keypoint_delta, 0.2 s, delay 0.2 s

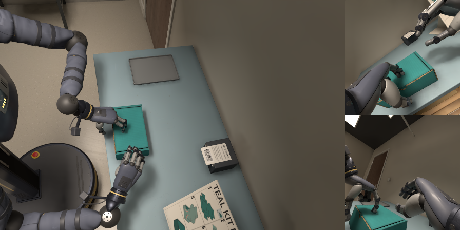R -43 864 324, 7 38 92, 42 -85 32, 22, tips 16 28 125, 21 65 126, 4 66 125, -13 66 122, -27 68 109. L -118 934 441, 20 98 -8, -96 18 -19, 64, tips 15 -7 125, 24 -86 126, 6 -87 125, -10 -40 66, -21 -39 60. Camera 1873, 12 86 49, 99 -14 0

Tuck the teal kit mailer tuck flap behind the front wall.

R500500500499505499502497501t500499500i500500500m500500500r500500500l499500500 L495487501514500499504496496t500499500m500503500l500500501
